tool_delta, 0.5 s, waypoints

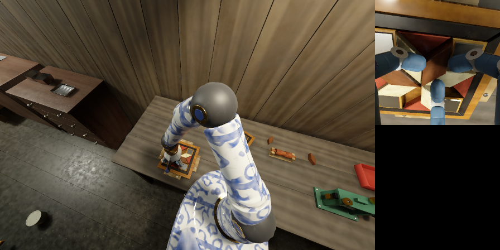R -76 751 256, -1 100 1, -74 -1 67, 29, tips 0 -23 133, 19 11 133, -19 11 132. Base. Camera 1582, 0 83 56, 100 0 0

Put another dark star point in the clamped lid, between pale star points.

R501499501500500500499t500500499i500500500m500501500
